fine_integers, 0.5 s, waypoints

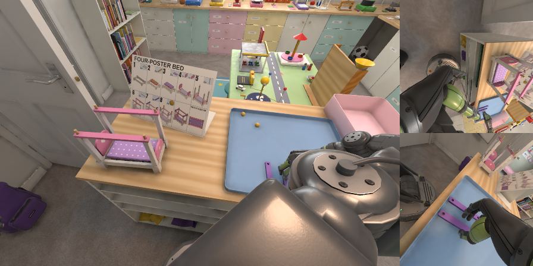R 93 -480 47, 0 0 -100, 72 69 0, 30, tips 14 24 124, 24 69 125, 6 70 125, -10 41 66, -21 40 59. L 429 266 247, -7 -98 -18, -15 -17 98, 96, tips 15 12 123, 21 -106 124, 4 -106 125, -13 -107 122, -28 -104 102. Base. Head -37 49. Camera 82 -47 612, 52 -39 -76, -61 -80 0
9336,-48025,4738,12321,28893,-21,3000,1447,2416,12438,2390,6876,12549,604,6956,12536,-1018,4055,6564,-2129,3958,5899,42901,26575,24668,17401,-1784,496,9600,1504,1197,12309,2111,-10566,12424,397,-10619,12530,-1255,-10690,12154,-2815,-10439,10221,0,0,0,-6506,8631

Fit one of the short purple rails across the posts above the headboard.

9109,-47315,4482,12323,28889,-20,3001,1458,2407,12437,2383,6909,12547,599,6868,12530,-1022,4064,6543,-2186,3967,5855,42875,26592,24674,17434,-1832,541,9600,1501,1196,12309,2112,-10564,12424,397,-10617,12530,-1257,-10692,12154,-2815,-10437,10222,-34,-32,-1,-6503,8631
